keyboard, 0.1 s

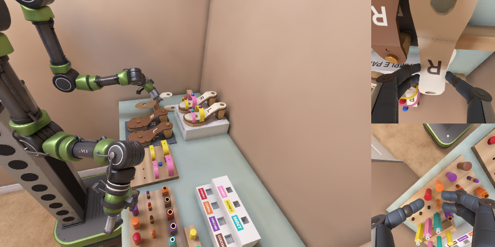R -163 591 236, 0 100 0, 32 0 95, 28, tips 0 -24 129, 12 22 130, -12 22 131. L -140 601 965, 55 82 14, -24 0 97, 43, tips 0 30 145, 12 -29 146, -12 -31 146. Base. Camera 1539, 3 64 77, 100 -5 0

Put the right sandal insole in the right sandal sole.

L> a4 f2 s22 q1 x14
